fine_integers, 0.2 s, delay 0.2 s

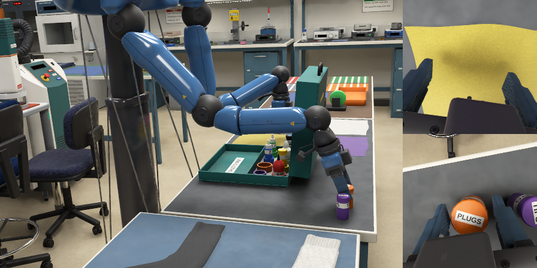R 720 -124 49, 36 6 -93, 17 -99 0, 58. L 335 424 57, 0 0 -100, 0 -100 0, 94. Base. Camera 975 -1358 586, -48 83 -28, 87 48 -6
72049,-12408,4934,-30416,-2614,-5819,5769,33496,42393,5716,-31386,-15,-60,9400,0,0,0

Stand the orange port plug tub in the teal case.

72368,-12290,4091,-30409,-2616,-5892,5769,33474,42398,5724,-31388,-15,-63,9400,3,2,1
